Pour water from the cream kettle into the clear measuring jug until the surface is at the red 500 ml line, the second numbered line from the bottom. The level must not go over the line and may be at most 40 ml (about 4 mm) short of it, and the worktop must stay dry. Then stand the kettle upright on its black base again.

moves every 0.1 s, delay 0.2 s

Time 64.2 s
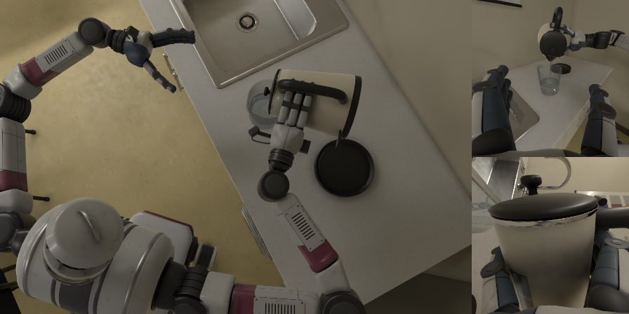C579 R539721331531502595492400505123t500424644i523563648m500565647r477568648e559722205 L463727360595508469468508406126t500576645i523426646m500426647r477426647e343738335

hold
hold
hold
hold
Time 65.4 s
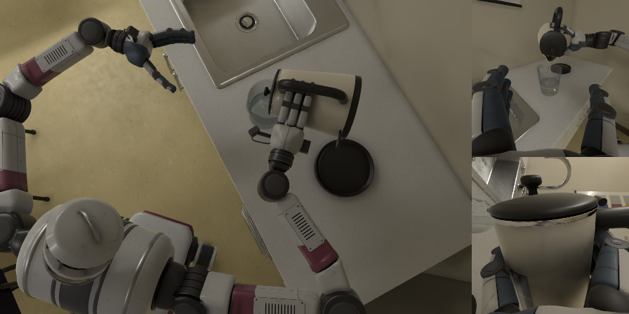C579 R539721331531502595492400505123t500424644i523563648m500565647r477568648e559722205 L463727360595508469468508406126t500576645i523426646m500426647r477426647e343738335

R498497499499500497500
R497497500499500496500
R497497500499500495500e501501502
R498497500
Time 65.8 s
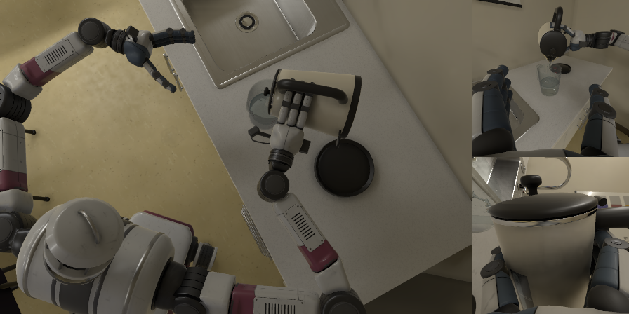C579 R539720331531502595490401506123t500424644i523563648m500565647r477568648e559722205 L463727360595508469468508406126t500576645i523426646m500426647r477426647e343738335

R502499499500500501500
R505500498502500506500
R508504496503500510500
R510506497504500513500
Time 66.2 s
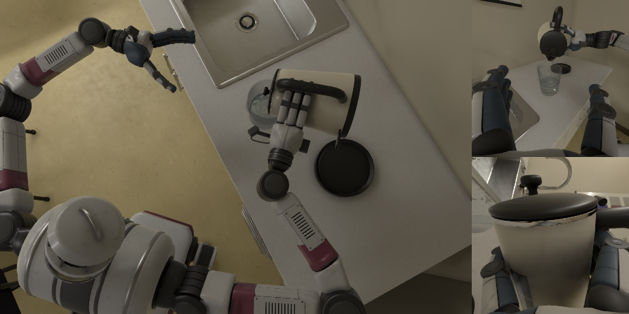C579 R540721331531503595494400505123t500425644i523563648m500565647r477569648e559723205 L463727360595508469468508406126t500576645i523426646m500426647r477426647e343739335

R511507497504500514500
R511507496504500515500
R510505496504500515500
R510504497504500515500
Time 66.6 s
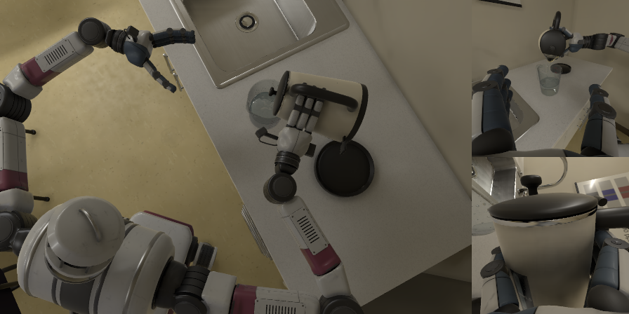C579 R544724330530504595514401499123t500425644i523563648m500565647r477569648e559727202 L463728360595508469468508406126t500576645i523426646m500426647r477426647e343739335

R510502497504500515500
R510501496504500514500
R506500497503500509500
R503499499501500504500
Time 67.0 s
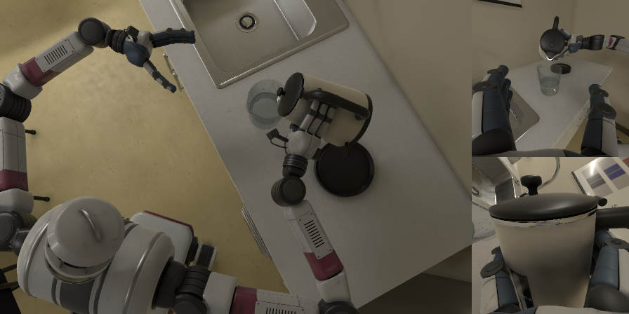C579 R549727328529505596541409492123t500425644i523563648m500565647r477569648e559731198 L463727360595508469468508406126t500576645i523426646m500426647r477426647e343739335

R501498500500500501500
R501498499500500500500
hold
hold
